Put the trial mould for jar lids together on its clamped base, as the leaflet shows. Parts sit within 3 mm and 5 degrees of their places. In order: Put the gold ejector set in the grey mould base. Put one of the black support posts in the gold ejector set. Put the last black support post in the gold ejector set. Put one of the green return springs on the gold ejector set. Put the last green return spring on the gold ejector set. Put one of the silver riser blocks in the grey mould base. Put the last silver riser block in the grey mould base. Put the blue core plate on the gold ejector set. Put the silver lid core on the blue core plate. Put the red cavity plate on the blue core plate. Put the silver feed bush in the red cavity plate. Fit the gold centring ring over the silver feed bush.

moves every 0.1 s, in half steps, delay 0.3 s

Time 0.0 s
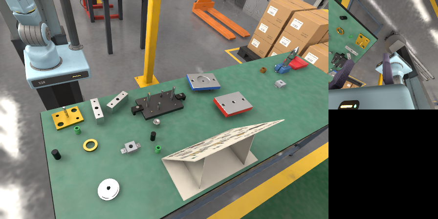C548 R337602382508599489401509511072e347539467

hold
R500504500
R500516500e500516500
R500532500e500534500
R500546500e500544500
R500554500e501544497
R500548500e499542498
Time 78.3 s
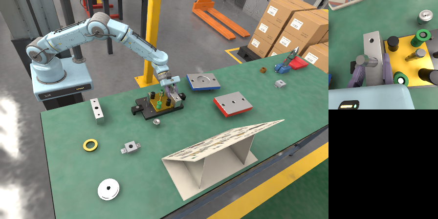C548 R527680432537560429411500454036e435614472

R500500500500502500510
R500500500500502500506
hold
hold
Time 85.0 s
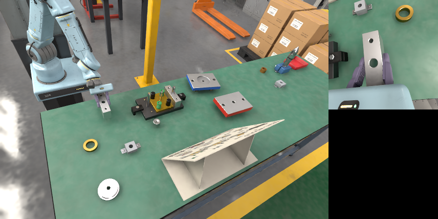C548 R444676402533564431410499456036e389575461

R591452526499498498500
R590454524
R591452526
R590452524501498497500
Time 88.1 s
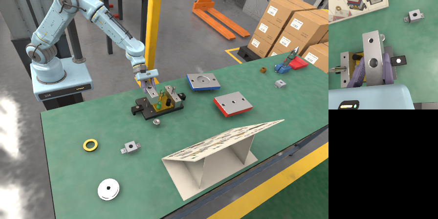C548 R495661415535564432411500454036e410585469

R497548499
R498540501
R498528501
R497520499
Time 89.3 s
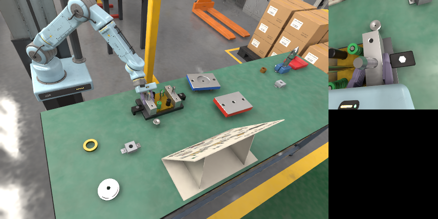C548 R495681415535564432411500454036e419594469

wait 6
R498498501500500500510
R500498500500500500506
hold
R500502500
hold
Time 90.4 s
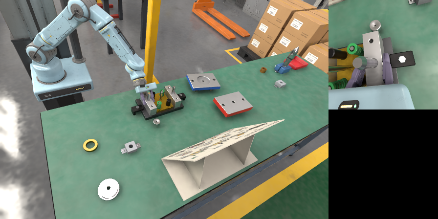C548 R495681415535564432411500454041e419594469

R496492505
R491480512
R486466520
R484454525
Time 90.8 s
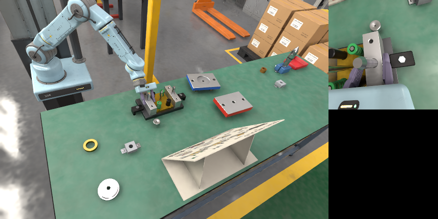C548 R495681415535564432411500454042e419594469

R486444524
R492438514
R498444504
R500456500
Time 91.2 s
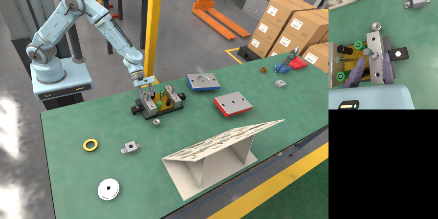C548 R492672419535564432411500454042e414589471

R500472500
hold
hold
hold
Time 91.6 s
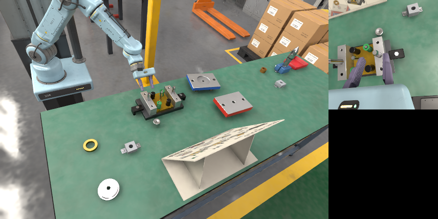C548 R491661421535564432411500454042e408584472

hold
B500500501
B500500506
B500500516
B500500528
B500500539
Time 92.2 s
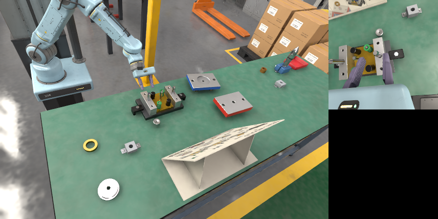C548 R491661421535564432411500454042e407583472

B500500549
B500500557
B500500564
B500500570
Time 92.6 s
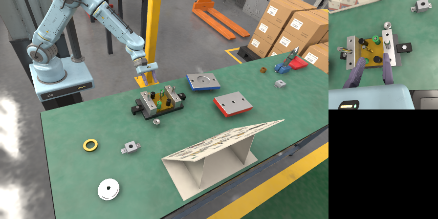C548 R497661432540564435415500447042e409583478

B500500575
B500500578
B500500578
B500500577
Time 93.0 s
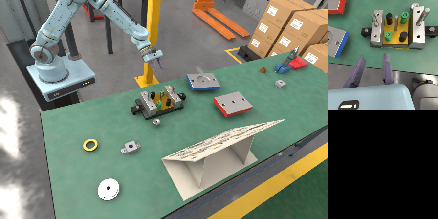C548 R506661463552564444427500432042e412583491

B500500576
B500500573
B500500566
B500500561
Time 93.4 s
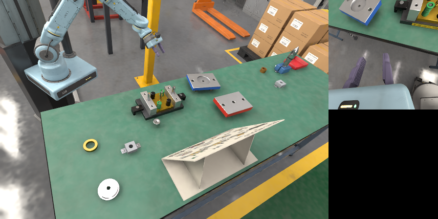C548 R509661503564564457445500417042e411583508

B500500552
B500500544
B500500533
B500500523
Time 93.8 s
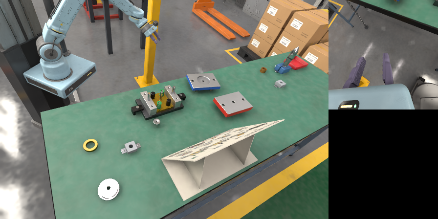C548 R505661538571564471463500407042e407583522

B500500512
hold
hold
hold
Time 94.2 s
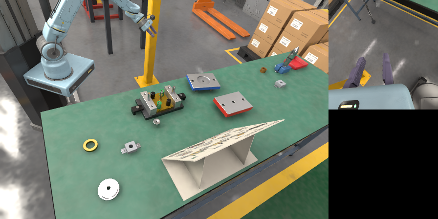C548 R499661555574564479473500404042e404583529

hold
R502500496
R513502483499502498500
R529506462499502498506
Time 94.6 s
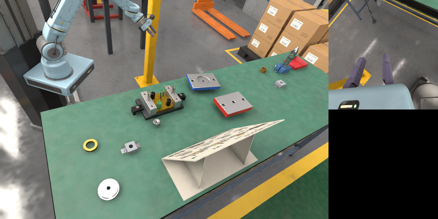C548 R499661556574564480474500404042e404583529

R545508442499504498500
R557510426500506496510
R562510423500506496500
R562512418500506496504
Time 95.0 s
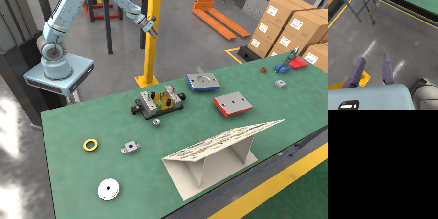C548 R503662550574564478472499404046e406584529

R562510418499506494500
R562510418497506495505
R564510419498506497500
R563512417500506496504
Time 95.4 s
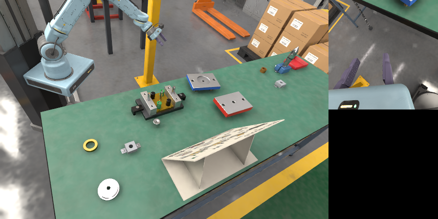C548 R517664533575561474468500405057e413587524

R563510417499506494500
R563510417497506495500
R563510420497504495500
R563512417499504494506
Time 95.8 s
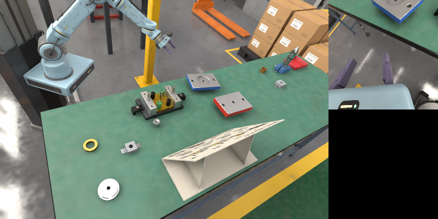C548 R531667515576558470463500407066e422593519

R563512417500506496500
R562510418498506497500
R563510417497506495500
R563510420497506495500
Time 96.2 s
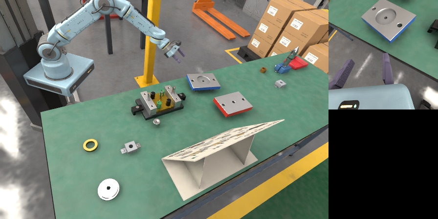C548 R544669497576555466459500409072e432601512

R563512420497506495500
R555516427500504496500
R536524454501502497500
R519528477499502498500
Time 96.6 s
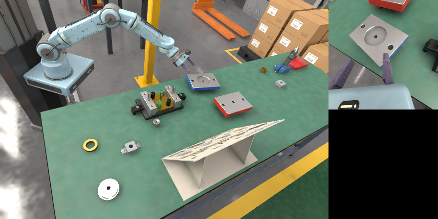C548 R558671479576552461455499411072e442613502

R507518496
R503506501
hold
hold
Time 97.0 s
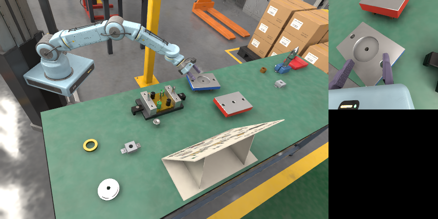C548 R565677470576551459453500412072e449624494

R500508500498498501500
R502516499495498503500
R502520499495498503500
R500518500496500500500
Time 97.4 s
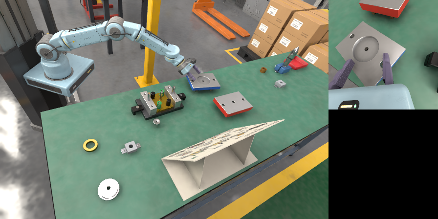C548 R565677470576550459453500412072e449625494

R499518498497500502500
R500526500496500505500
R499532498494500506500
R499538498
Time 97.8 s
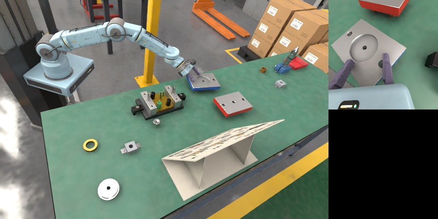C548 R565679470576549458453497412071e450627496

R499542498492500509500
R499546498
hold
hold
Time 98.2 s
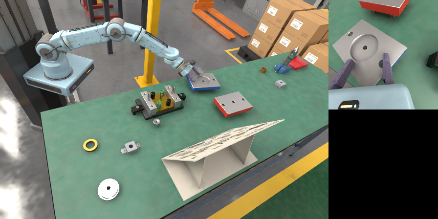C548 R566680470578548459454499411071e450628496

R488552495491494512500
R480556493491486512500
R473558493491484512500
R470558492490486515500e496490505
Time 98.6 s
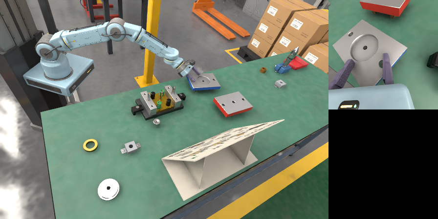C548 R566680470578547459454499411071e450628497

R469556490491486517500e495488491
R468558488492486518500
R464560489491486517500
R461560488491484517500
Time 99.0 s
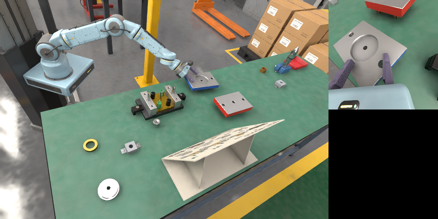C548 R563680470583545467463499407072e448624500

R462560490491482517500
R462560490489480518500
R462558490489476518500
R460558491489476518500e484498428
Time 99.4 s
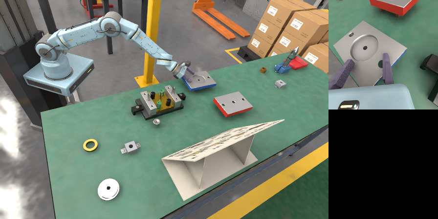C548 R559680469586544475472499404072e445618490

R463558491489478518500e486504436
R474550494491484517500e492504466
R484538496e500500496
R491528496493496516500
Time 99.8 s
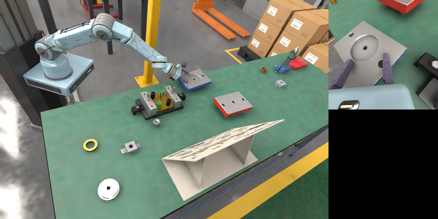C548 R553680468589544487486499401072e441614471

R492518498495496512500
R492508498
R494496497498498508500
R495486499499498505500
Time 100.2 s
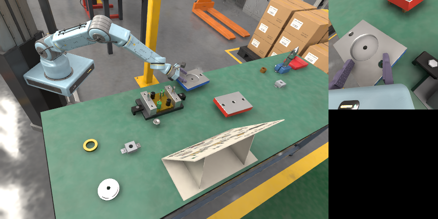C548 R552680467588547492491499400072e438614464

R497478499501498502500
R500486500
hold
R500500500
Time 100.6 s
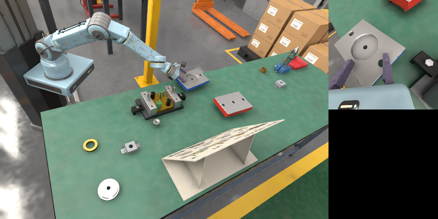C548 R551678467587550493492499400072e437611466

hold
R500500500
R499494503503506498500
R500484507508510498500
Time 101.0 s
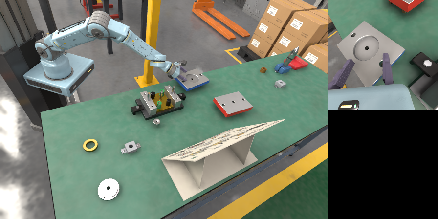C548 R551676467586550494493500400072e436610466

R500486512514516496500
R500494516519524493495
R499502519521528493500
R498502520523528492500
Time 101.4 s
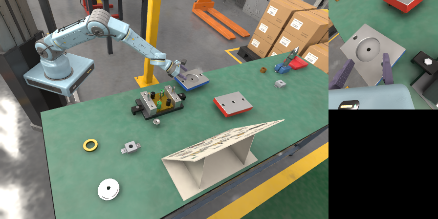C548 R551674468587549491488504401072e436609468

R498502517524528493500
R499504519524528493496
R500502521523528492500
R498502520522528490500
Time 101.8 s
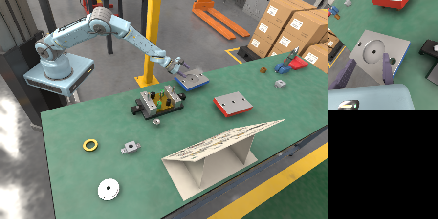C548 R550674472587547481468522408067e437608472

R499500522522528490500
R499500522524528489496
R499500519523528487500
R499500519523528487500
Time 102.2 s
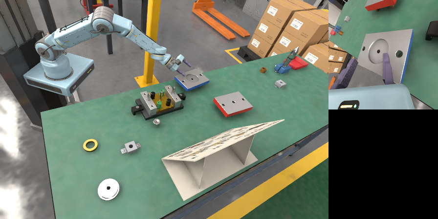C548 R550674476585545471452539421063e439609477

R499500522523526487500e509512516
R499500522522526485492e508512514
R499500519522526485500
R499498522522526485500
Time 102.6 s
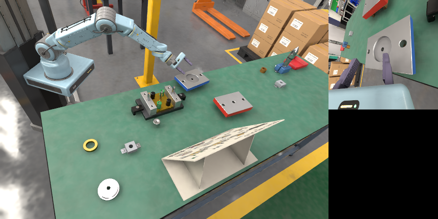C548 R550674481582543462442557441059e440610481

R498498520521528484500
R498500520519526485500
R499504522518526483500
R498502520520526482500
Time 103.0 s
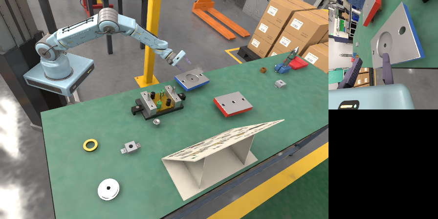C548 R549674485578541453440572464051e442613485

R499504522520526482503
R498504520519526480500
R497506523518526478500
R499506522518526478500
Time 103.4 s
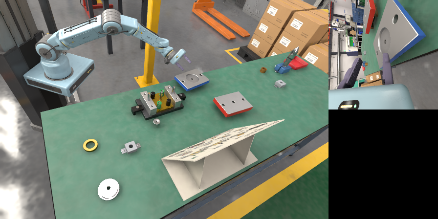C548 R549674489573539444445583487051e444616491

R499508522518526478500
R498510520517526481500
R498514517517526481500
R503522512517524481497
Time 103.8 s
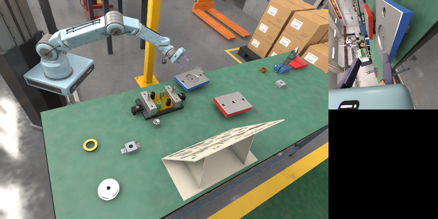C548 R549676494567537436459591509054e447621497

R506530503511516487500e516542507
R510534490503506494500e516538495
R508528486
R502510496500500500500
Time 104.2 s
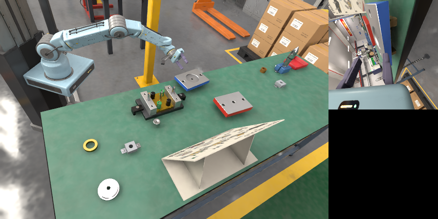C548 R549679497560536429475593526051e449627503

hold
R501500502
hold
hold
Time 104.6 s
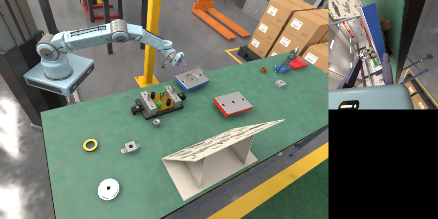C548 R550683495559536428477593527051e451633503

R501502497
R503506494
R505508493
R506506494
R506506494
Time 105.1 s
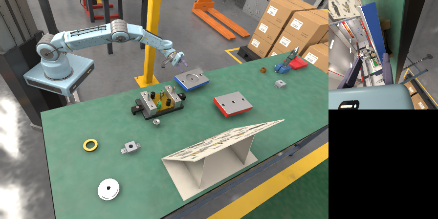C548 R550684496559536428477593527051e451633503

R505508493
R505508493
R506506494
R506506494
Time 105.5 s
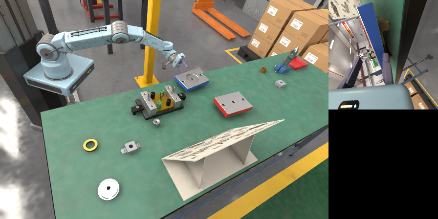C548 R551685494559536428477593527051e452635502

R507506492
R507506492
R507506492497500499500
R505506493
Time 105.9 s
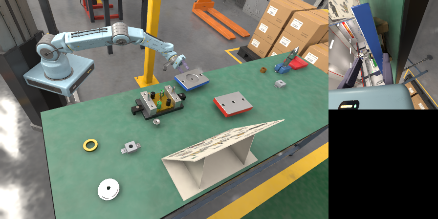C548 R553687493559536428477593527051e452637502

R506504494
R507504492
R507504492
R507504492
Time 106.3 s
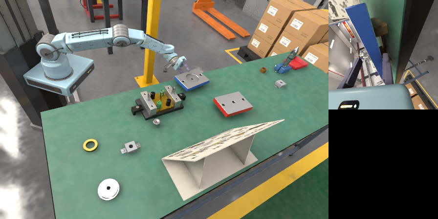C548 R554688491560535428477594526051e453639502

R507504492
R507504492
R507502492
R508504493
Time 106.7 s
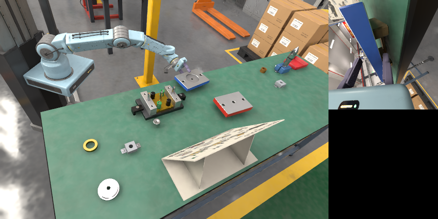C548 R555689489560535428477594526051e454641501

R507506492
R505504493
R505502493500500500492
R506500494499500498500
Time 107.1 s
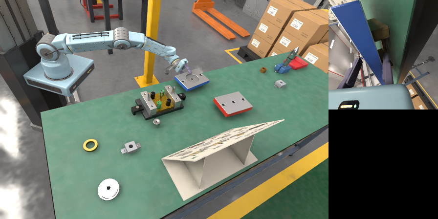C548 R557690487560535428477594526051e454643501

R506494494494500494485
R504488495491500492500
R503486498490500490495
R501482497487500489500
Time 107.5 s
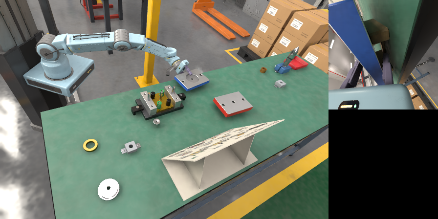C548 R558690486560534428477594526043e455645501

R502482499486500487500
R502482499486500487500
R500484500489500488500
R498490501493500492500
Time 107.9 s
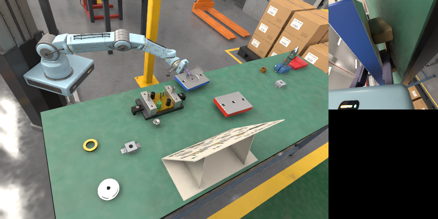C548 R559688485562524425484597518031e454645502

R500494500
hold
R500498500500500500479
hold
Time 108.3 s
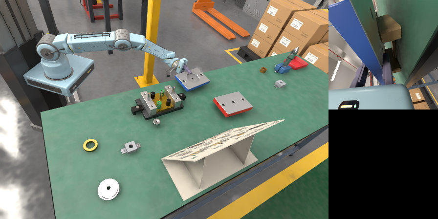C548 R559685485563513424493599510031e454646505

hold
hold
hold
hold
